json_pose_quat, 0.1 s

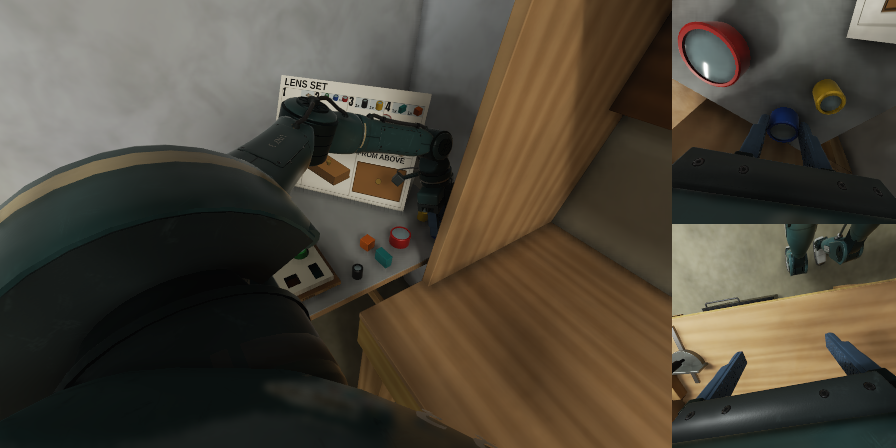R 297 -251 1071, 0 -1 -100, 0 100 -1, 110. L 571 377 879, 11 -27 -96, 92 40 0, 41. Base. Head 57 43. Camera 74 70 1376, 40 62 -68, 84 -54 0
{"right": {"position": [0.297, -0.251, 1.071], "rotation": [0.001, 0.000, -1.000, 0.004], "gripper": 0.110}, "left": {"position": [0.571, 0.377, 0.879], "rotation": [0.122, 0.543, 0.826, -0.083], "gripper": 0.041}, "base": [0.000, 0.000, 0.000], "head": [1.000, 0.750]}

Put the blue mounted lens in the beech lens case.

{"left": {"position": [0.571, 0.379, 0.887], "gripper": 0.036}, "head": [0.999, 0.750]}
